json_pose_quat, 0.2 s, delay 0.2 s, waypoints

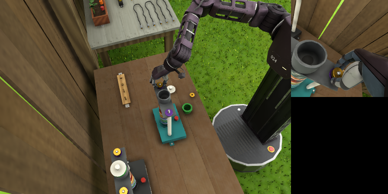R 608 -182 294, 0 0 -100, 94 -34 0, 22, tips 12 22 104, 21 55 105, 6 58 105, -8 36 47, -18 35 42. Base. Camera 826 369 1099, -13 -54 -83, -91 39 -10
{"arm": {"position": [0.608, -0.182, 0.294], "rotation": [0.002, -0.819, -0.574, -0.001], "gripper": 0.022, "thumb": [0.012, 0.022, 0.104], "index": [0.021, 0.055, 0.105], "middle": [0.006, 0.058, 0.105], "ring": [-0.008, 0.036, 0.047], "little": [-0.018, 0.035, 0.042]}, "base": [0.000, 0.000, 0.000]}

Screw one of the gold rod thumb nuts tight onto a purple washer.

{"arm": {"position": [0.606, -0.185, 0.295], "rotation": [0.000, -0.811, -0.585, 0.002], "gripper": 0.039, "thumb": [0.012, 0.012, 0.104], "index": [0.019, 0.066, 0.105], "middle": [0.006, 0.068, 0.106], "ring": [-0.008, 0.034, 0.051], "little": [-0.018, 0.034, 0.045]}}
